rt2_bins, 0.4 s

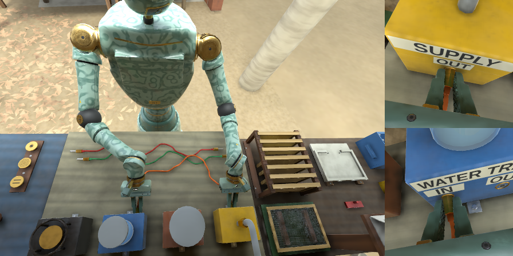R 662 -57 857, 72 0 -69, 0 -100 0, 13. L 667 343 857, 71 0 -70, -1 -100 -1, 13. Base. Camera 764 70 1690, -50 13 -86, 7 99 11

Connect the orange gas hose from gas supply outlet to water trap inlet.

0 128 128 128 128 129 128 161 128 128 128 129 128 128 161 128 128 128
